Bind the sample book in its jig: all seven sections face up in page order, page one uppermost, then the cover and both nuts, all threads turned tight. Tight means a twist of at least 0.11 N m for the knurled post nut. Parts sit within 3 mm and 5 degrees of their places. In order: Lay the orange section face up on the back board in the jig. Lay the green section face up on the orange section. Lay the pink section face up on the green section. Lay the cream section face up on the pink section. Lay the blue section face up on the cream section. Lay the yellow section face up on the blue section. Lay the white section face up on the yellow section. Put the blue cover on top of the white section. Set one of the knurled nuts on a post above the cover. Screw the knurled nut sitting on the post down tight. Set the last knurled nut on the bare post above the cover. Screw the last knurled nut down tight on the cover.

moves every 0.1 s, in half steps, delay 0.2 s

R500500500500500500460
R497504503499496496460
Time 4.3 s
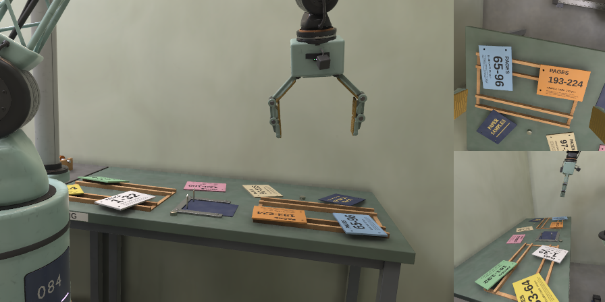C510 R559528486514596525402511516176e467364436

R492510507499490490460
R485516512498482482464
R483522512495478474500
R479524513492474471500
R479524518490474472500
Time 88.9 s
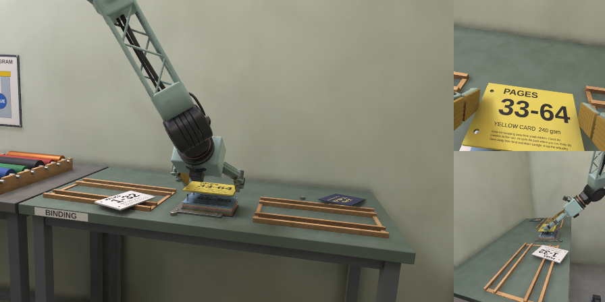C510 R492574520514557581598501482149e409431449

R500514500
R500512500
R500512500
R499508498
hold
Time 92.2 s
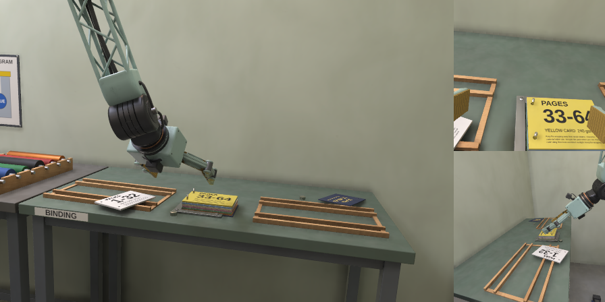C510 R465568517527557578595499468172e395410449

R389500491501510504500
R392502493501510502500
R402506491501510502500
R416508495501508502500
R439514495501504504500
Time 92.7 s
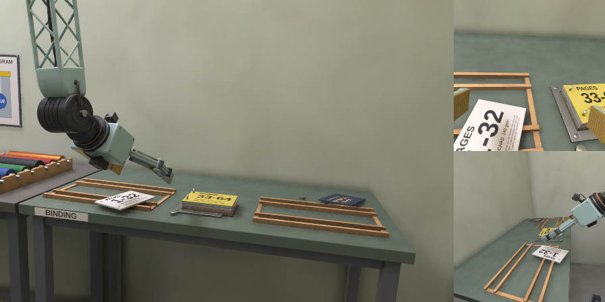C510 R437567514537556574590499456172e389403451

R461518498
R483514500501498502500
hold
hold
hold
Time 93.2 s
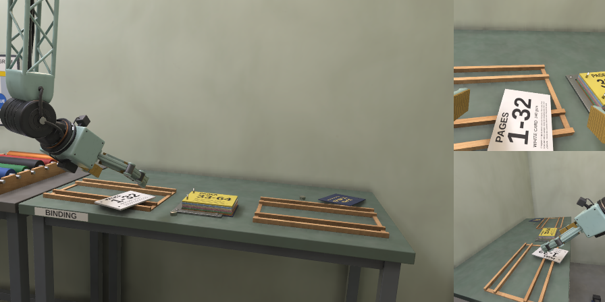C510 R425570513540556572588499452172e390405452

R503518508501500502460
R506536513501500502460
R508550518501500502460
R507548514502500499463
R505542509
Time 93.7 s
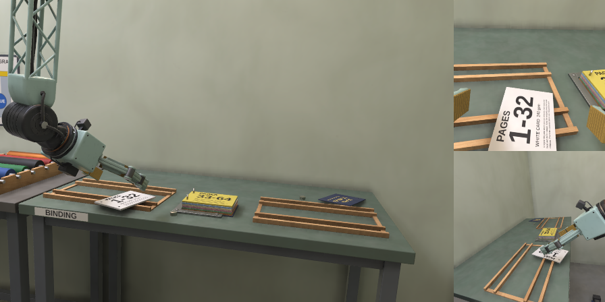C510 R426575515539557573588501453159e395410454

R503532501
R498514501
R498504501
hold
hold
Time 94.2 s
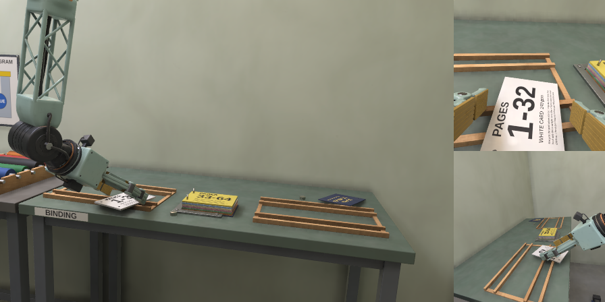C510 R427583516539556573588501453129e400418455

hold
hold
hold
R500500500500500500465
hold
hold
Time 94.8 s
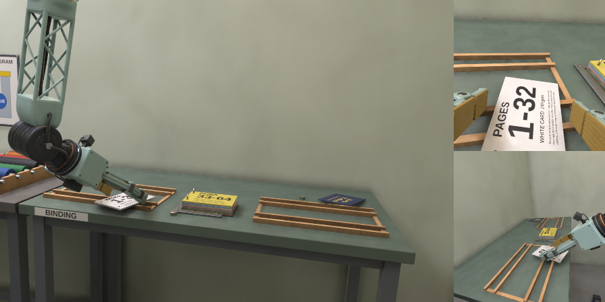C510 R427583516539556573588501453129e400418455

hold
hold
hold
R500486500
R502462499
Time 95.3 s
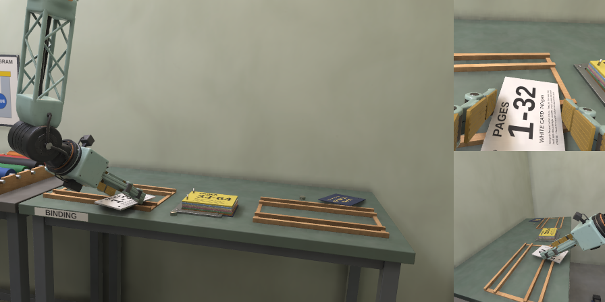C510 R427583516539556573588501453104e400418455

R513436500498506501500
R532420502498518501500
R550430504498528501500
R563456504499536498500
R570480506501540497500
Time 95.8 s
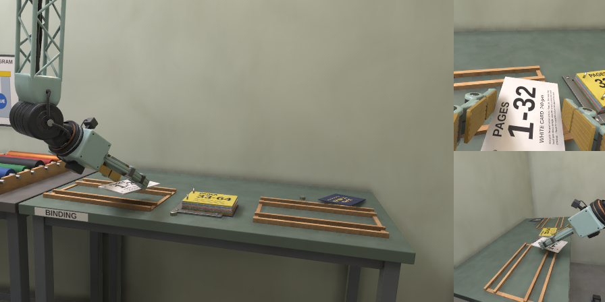C510 R432568516546557568583501444103e388402458

R572494505499544498500
R571498503499544496500
R569502504497544497500
R569502504497544499500
R570502506497544499500
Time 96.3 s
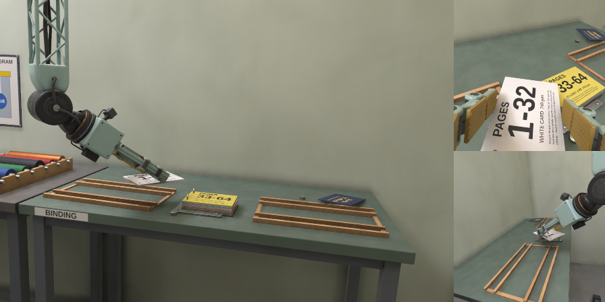C510 R450565518566556549559501419103e383400473

R569502504497544499500
R569502504497544497500
R567500505497544499500
R567500505496544499500
R569502504496544499500
